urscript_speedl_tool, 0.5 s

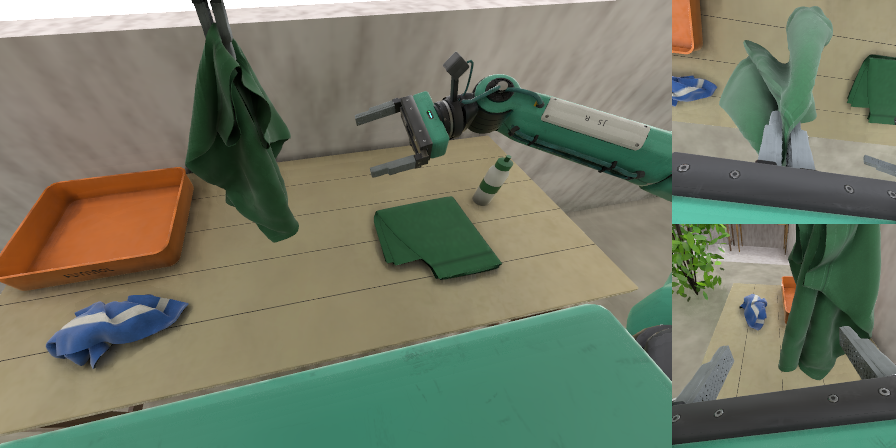R 60 275 398, -95 27 -12, -19 -25 95, 110. L -170 149 443, 1 100 0, 99 -1 16, 5. Base. Head -12 52. Camera 658, 0 79 61, 100 0 0

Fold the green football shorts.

speedl(in_tool([0.020, 0.032, 0.015, -0.40, 0.28, 0.42]), a=5) # right
rq_move(0) # right
speedl(in_tool([0.004, -0.005, 0.002, 0.00, 0.00, 0.55]), a=5) # left
rq_move(249) # left
set_base([0.000, 0.000, 0.000])
set_head([0.00, 0.00])
